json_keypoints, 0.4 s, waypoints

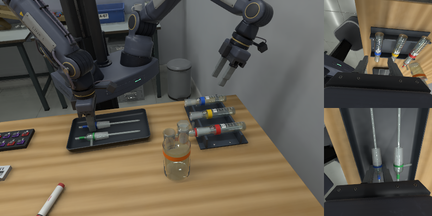R 354 -258 20, -1 -3 -100, 85 -53 0, 23. L 573 131 130, -25 -36 -90, 83 -56 0, 56. Camera 968 -453 498, -63 52 -58, 66 75 -5
{"right": {"points": [355.6, -254.8, 140.3, 335.7, -246.9, 20.3, 372.1, -269.9, 20.4]}, "left": {"points": [602.1, 174.0, 237.6, 604.0, 109.5, 129.6, 541.4, 151.9, 129.7]}}

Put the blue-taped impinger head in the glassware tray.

{"right": {"points": [357.1, -254.5, 139.7, 329.3, -242.7, 19.9, 379.3, -274.2, 19.8]}, "left": {"points": [602.1, 174.0, 237.2, 603.9, 109.4, 129.2, 541.3, 151.8, 129.3]}}
